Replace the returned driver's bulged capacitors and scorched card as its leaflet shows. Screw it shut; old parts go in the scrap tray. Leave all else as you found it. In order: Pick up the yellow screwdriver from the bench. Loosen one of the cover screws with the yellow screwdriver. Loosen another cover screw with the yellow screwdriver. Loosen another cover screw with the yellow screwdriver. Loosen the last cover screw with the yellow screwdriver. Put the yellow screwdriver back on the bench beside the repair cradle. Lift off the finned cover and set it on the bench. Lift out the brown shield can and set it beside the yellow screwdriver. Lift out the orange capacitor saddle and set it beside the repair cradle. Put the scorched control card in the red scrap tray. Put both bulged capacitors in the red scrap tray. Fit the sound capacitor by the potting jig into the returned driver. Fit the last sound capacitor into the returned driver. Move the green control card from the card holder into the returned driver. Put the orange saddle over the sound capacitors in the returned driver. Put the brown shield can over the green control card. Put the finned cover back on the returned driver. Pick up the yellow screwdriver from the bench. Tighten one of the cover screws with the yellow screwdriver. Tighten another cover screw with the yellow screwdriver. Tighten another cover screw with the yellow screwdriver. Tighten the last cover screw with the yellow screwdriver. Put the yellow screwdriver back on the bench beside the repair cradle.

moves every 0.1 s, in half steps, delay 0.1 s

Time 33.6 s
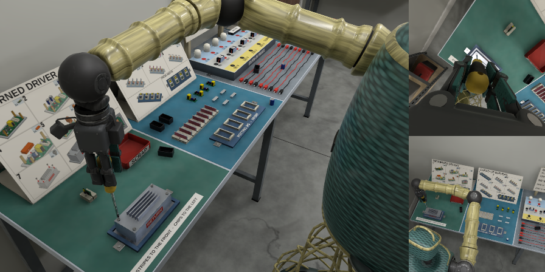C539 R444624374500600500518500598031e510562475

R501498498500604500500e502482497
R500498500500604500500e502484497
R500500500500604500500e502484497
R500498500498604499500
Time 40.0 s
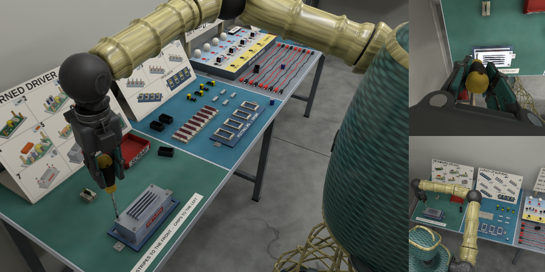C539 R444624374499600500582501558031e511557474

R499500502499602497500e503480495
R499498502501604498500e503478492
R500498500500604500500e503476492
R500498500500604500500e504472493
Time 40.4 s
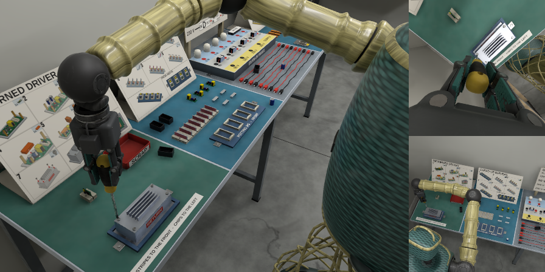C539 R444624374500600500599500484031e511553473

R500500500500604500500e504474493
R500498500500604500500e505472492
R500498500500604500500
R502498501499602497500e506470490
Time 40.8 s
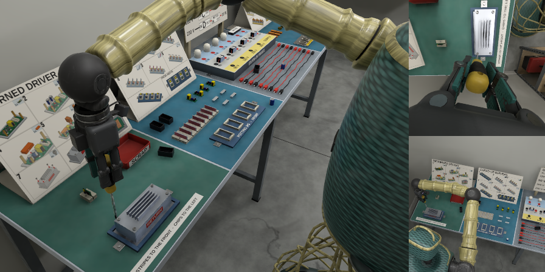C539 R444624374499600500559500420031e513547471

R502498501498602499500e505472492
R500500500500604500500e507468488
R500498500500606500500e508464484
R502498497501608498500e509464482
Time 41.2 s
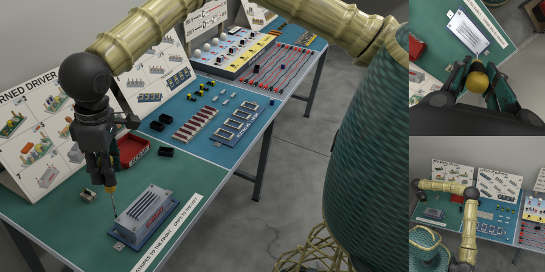C539 R444624374500600500486500401031e514540469

R501498498501608498500
R502500501500610500500e509458478
R503500499500610500500
R503500499498600499500e509464478
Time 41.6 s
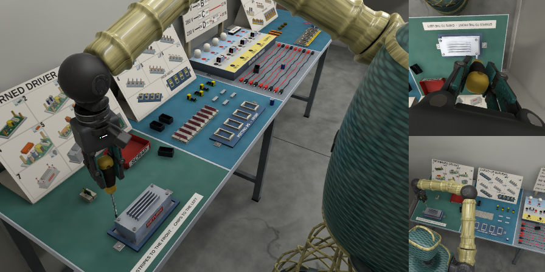C539 R444624374500600500418500442031e516531464

R500498500500562500500
R500498500500522500500
R500498500500504500500
hold
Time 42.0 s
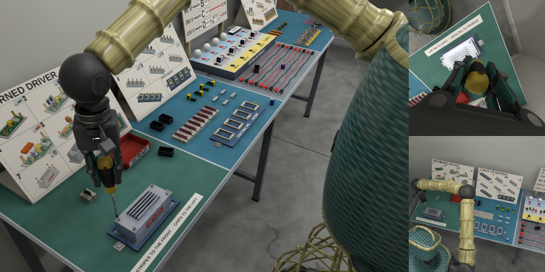C539 R444624374500600500403500477031e518525461

hold
R502502501
R503504499
R503506499
R500508500500492500500
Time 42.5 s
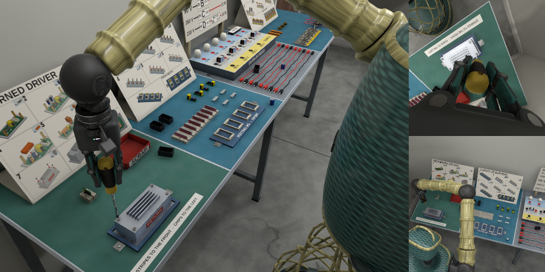C539 R444625374500600500403500477031e517526461

R499506502500456500500e492526516
R499504502500416500500
R499504502499396502500e489544529
R497504501499390502500e489548526
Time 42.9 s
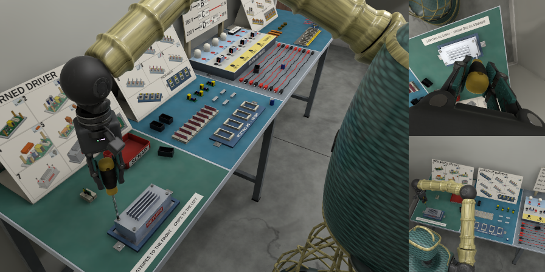C539 R444626374500600500415500447031e516530463

R497504501499392502500e490546524
R497504501499392502500e490542520
R500504500499390502500e491540518
R501504498499394502500e492538516
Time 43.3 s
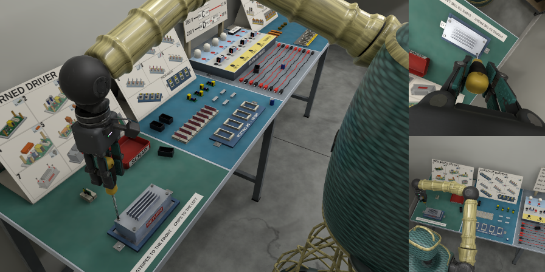C539 R444626374500600500479500402031e514539468

R498504499500394500500e493538515
R498504499500396500500e493536512
R500504500500396500500e494536513
R500504500499396502500
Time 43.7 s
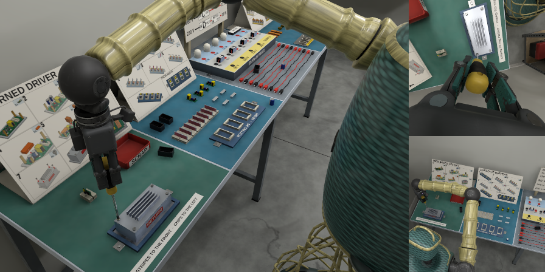C539 R444626374500600500555500416031e512546471

R500504500499394502500e495530508
R499504497500396500500e496528507
R501504498500396500500e496528507
R501504498499396502500e496528507
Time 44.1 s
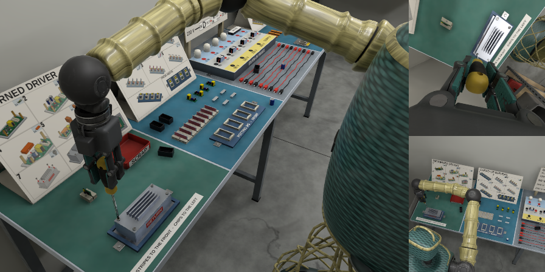C539 R444626374500600500598500478031e511552473

R500504500499396502500e497526508
R500504500499396502500e495526504
R501504498499394502500e497524505
R501504498499394502500e497524505
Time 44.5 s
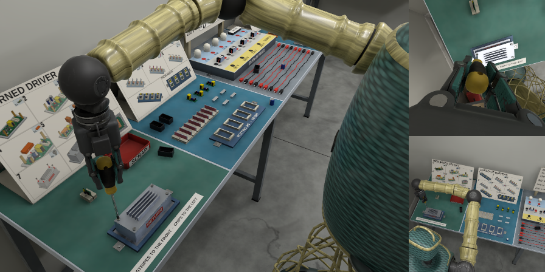C539 R444626374500600500585500552031e511558474

R503504499499396502500e496520502
R503504499500396500500e498520503
R503504499500396500500e498520503
R502504501500396500500e498520503
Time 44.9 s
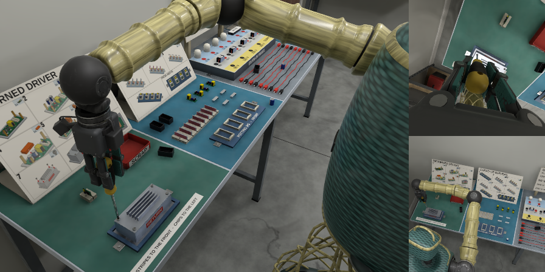C539 R444626373500600500524500597031e510562475

R502502501500402500500e497516501
R500496500502438501500
R500488500503484499500
R500488500503540499500e500486496
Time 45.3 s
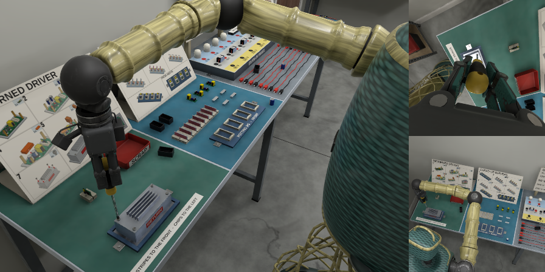C539 R444625374500600499461501592031e510565475

R501494498500582500500e501488498
R501500498500600500500e503486499
R500500500500602500500e502482497
R498498499500602500500e502480497
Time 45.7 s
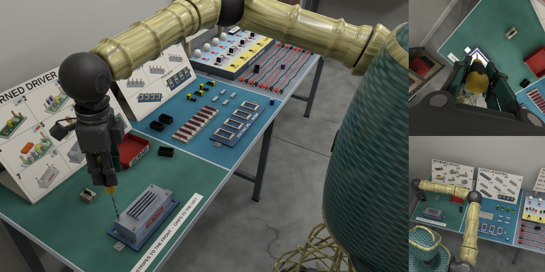C539 R444624374500600500509500600031e510562475

R498496499500604500500e502480497
R500498500500604500500
R500500500500604500500e503478495
R500498500498602499500
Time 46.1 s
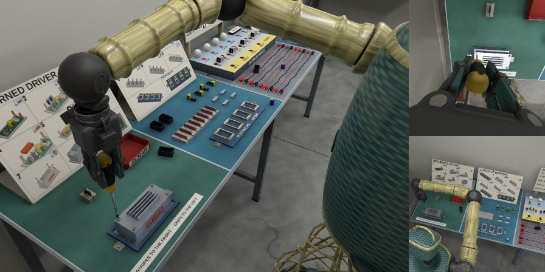C539 R444624374500600500576500565031e511557474

R500500500498602499500e503478495
R500498500500602500500e503478495
R500498500501604498500e503478492
R500500500501604498500e504476493
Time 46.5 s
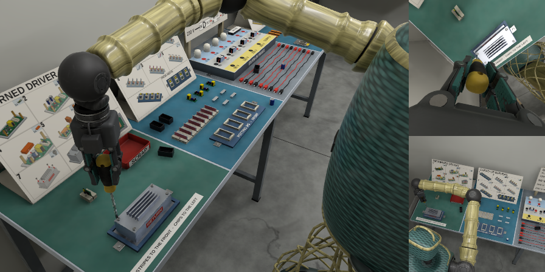C539 R444624374500600500600500494031e512552473

R500498500500604500500
R502498501500604500500e507468493
R502498501500606500500e506474494
R502500501498606499500
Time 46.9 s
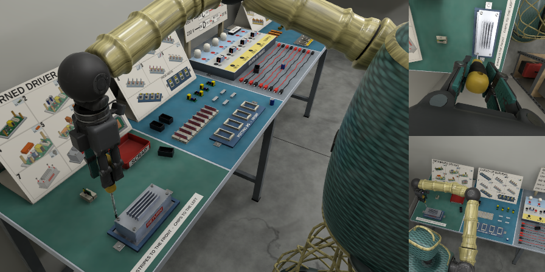C539 R444624374500600500567500426031e513546471

R499498502498606499500e507466488
R500498500501608498500e508466486
R501498498501608498500e508464484
R501498498500608500500e509460482
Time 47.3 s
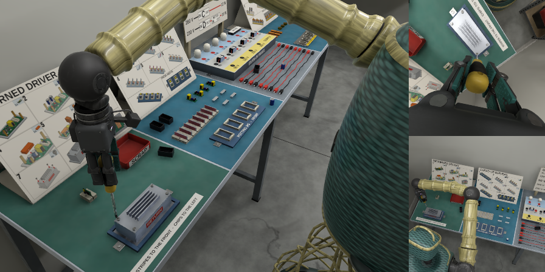C539 R444624374500600500494500400031e514539469

R503500499500608500500e510460480
R503500499500608500500e512458477
R501500498500608500500e511458474
R501498498500598500500
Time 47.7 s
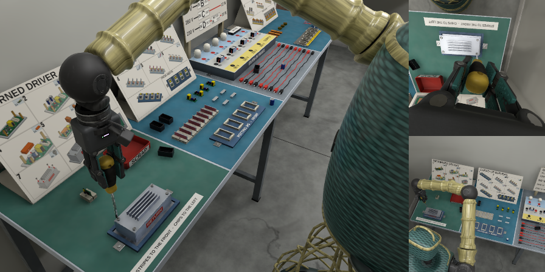C539 R444624374500600500424500435031e516530464

R500498500500560500500
hold
hold
R500500500498500499500
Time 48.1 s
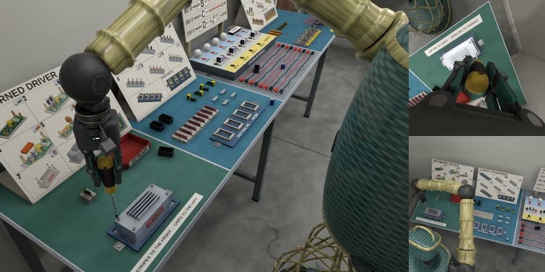C539 R444624374499600500403500477031e518524460

R503500499
R504504500e499506506
R504508500e498506503
R502510501500492500500e496510502
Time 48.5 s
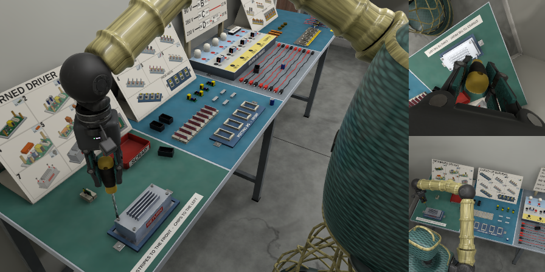C539 R445625374500600500403500477031e518525461

R499506502502456501500e493522512
R499502502502416501500
R496504502500394500500e488546528
R496504502500390500500e486552529
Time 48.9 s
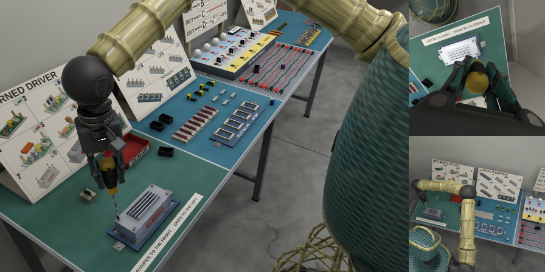C539 R445626374500600500415500448031e517528463

R497504501499390502500
R497504501499390502500e490542520
R498504499499392502500e490544520
R498504499500394500500e491544518
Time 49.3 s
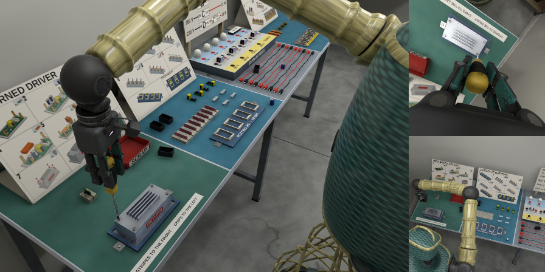C539 R444626374500600500479500402031e514538468

R498504499500396500500
R498504499499396502500e493536512
R498504499499394502500e493540515
R498504499499394502500
